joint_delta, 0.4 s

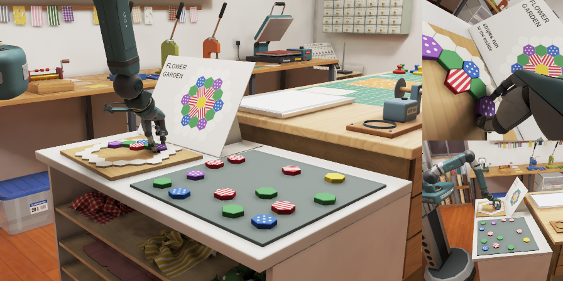R joints -37 63 105 -31 -12, 502 344 33, 16 -3 -99, 69 72 9, 25, tips 16 19 124, 15 72 125, 7 44 65. Torso joints 748. Base. Camera 137 -961 399, 36 90 -25, 92 -38 -1

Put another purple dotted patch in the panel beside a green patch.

R500501498502500506t499495500i500505500m500500500 B500500500
